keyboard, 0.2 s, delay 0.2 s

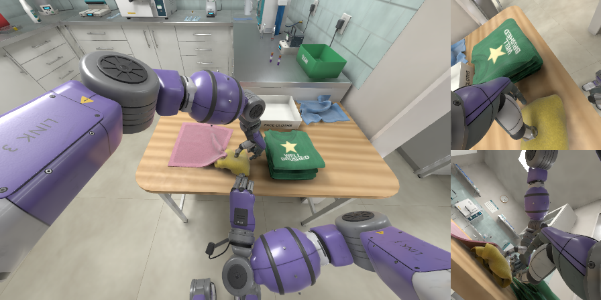R 55 437 213, 26 43 87, -9 -88 47, 17, tips 15 24 125, 16 70 125, 6 43 75, -10 40 66. L 75 471 341, -44 90 -6, -89 -44 -13, 34, tips 15 -13 124, 15 -81 125, 6 -44 74, -10 -40 66. Base. Head 0 52. Camera 1310, 0 78 62, 100 0 0

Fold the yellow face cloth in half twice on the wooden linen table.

R> x1 L> a2 f2 x8 thumb 0 -4 0 index 1 4 0
